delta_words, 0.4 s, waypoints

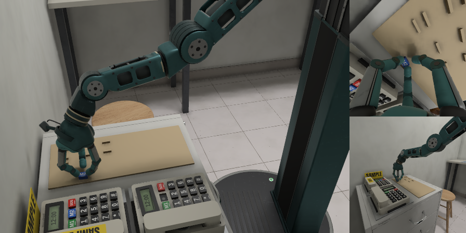R -251 666 689, 0 100 0, 76 0 65, 20, tips 0 -18 153, 17 10 152, -16 9 153. Base. Camera 696, 0 58 81, 100 0 0

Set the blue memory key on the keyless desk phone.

R right 0 close 20t500505498i494496498m507497497
